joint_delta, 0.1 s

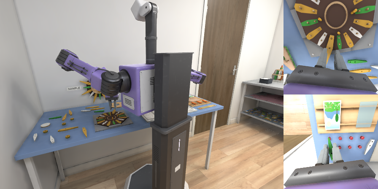R joints 146 108 49 70 -67 -120 15, 314 -733 77, 1 0 -100, 11 99 0, 16. L joints 120 30 50 122 -60 -67 60, 391 97 49, 0 0 -100, 60 80 0, 26. Torso joints 627. Base. Camera -526 516 455, 76 -58 -29, -62 -79 -2

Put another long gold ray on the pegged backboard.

R434577598707567378620484 L533591476487534454435500 B500500500
